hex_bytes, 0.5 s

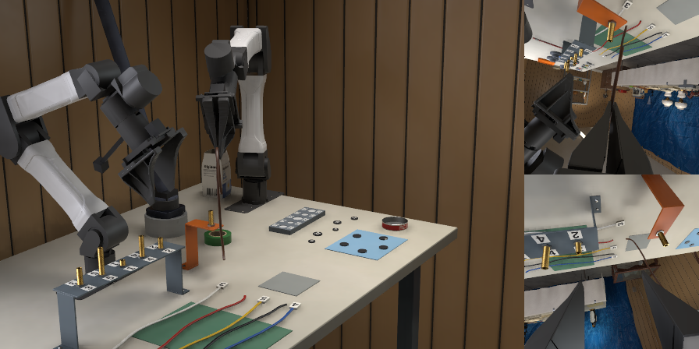R -206 486 1604, 59 79 -18, 38 -7 92, 75. L -96 444 1729, -7 48 -87, 99 -5 -11, 4. Camera 686, 0 27 96, 100 2 0

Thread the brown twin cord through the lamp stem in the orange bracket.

8008008008008008000007E27DA88B7EF7CD81BFFF
